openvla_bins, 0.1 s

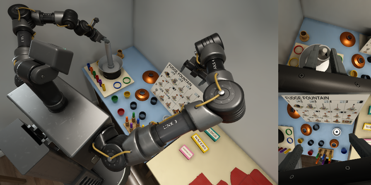R 279 -84 844, -7 34 94, 76 62 -17, 110. L -237 -381 1125, 52 3 85, 62 67 -41, 26. Base. Camera 1867, 4 -55 -83

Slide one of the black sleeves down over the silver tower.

128 128 128 128 128 128 255 125 130 120 127 129 130 61 128 128 128
